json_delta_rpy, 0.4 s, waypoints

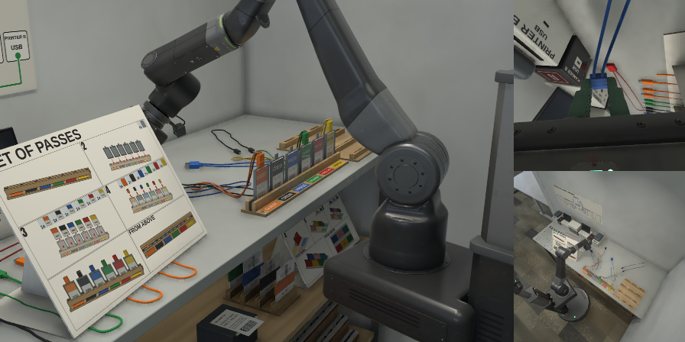R 642 284 1019, 29 61 -73, -94 4 -34, 20. Base. Camera -510 957 1413, 68 -66 -31, -70 -72 0

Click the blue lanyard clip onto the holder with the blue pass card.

{"arm": {"position": {"x": -8.2, "y": -6.6, "z": 82.0}, "rotation": {"roll": -5.0, "pitch": -20.6, "yaw": 15.3}, "grip": 0.00}, "base": {"forward": -0.1, "left": 0.2, "turn_left": 0.0}}
